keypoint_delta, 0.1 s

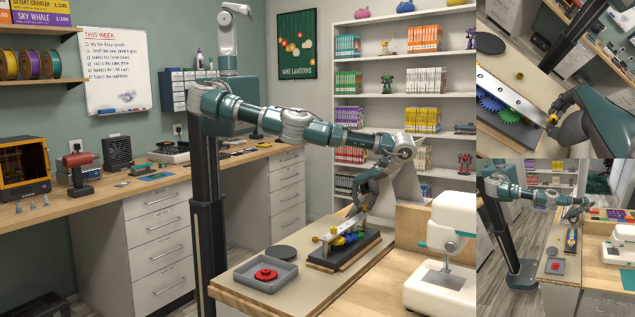R 385 425 1223, 0 100 1, -77 -1 64, 14, tips 16 33 124, 24 62 125, 7 62 125, -10 43 55, -22 42 51. Base. Camera 550, -1 20 98, 100 5 0

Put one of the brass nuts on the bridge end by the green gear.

R500504501490499509512500491t501509498i499496499m500496498r500499500l501499501 B500500500
